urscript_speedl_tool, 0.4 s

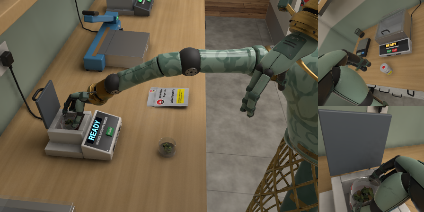R -267 634 682, -46 81 -37, -62 0 78, 31, tips 13 9 104, 13 68 106, 5 38 53. L 188 334 419, 0 100 0, 78 0 63, 81, tips 13 10 103, 18 -89 104, 3 -89 105. Camera 720, 0 65 76, 100 -1 0

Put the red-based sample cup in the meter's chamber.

speedl(in_tool([-0.019, 0.000, 0.025, 0.00, 0.00, 0.00]), a=5) # right
rq_move(205) # right
set_thumb([0.000, 0.000, 0.000]) # right
set_index([0.000, 0.000, 0.000]) # right
set_middle([0.000, 0.000, 0.000]) # right
speedl(in_tool([0.000, 0.000, 0.000, 0.00, 0.00, 0.00]), a=5) # left
rq_move(0) # left
set_thumb([0.000, 0.000, 0.000]) # left
set_index([0.000, 0.000, 0.000]) # left
set_middle([0.000, 0.000, 0.000]) # left
